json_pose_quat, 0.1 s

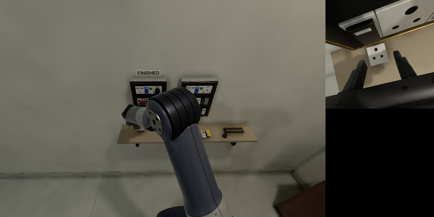R 569 280 880, 50 -3 -86, -4 -100 1, 54. Base. Camera 26 153 1459, 77 -1 -64, -2 -100 0
{"arm": {"position": [0.569, 0.280, 0.880], "rotation": [0.011, 0.965, -0.018, 0.262], "gripper": 0.054}, "base": [0.000, 0.000, 0.000]}

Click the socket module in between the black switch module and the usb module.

{"arm": {"position": [0.574, 0.288, 0.866], "rotation": [0.010, 0.966, -0.018, 0.259]}}
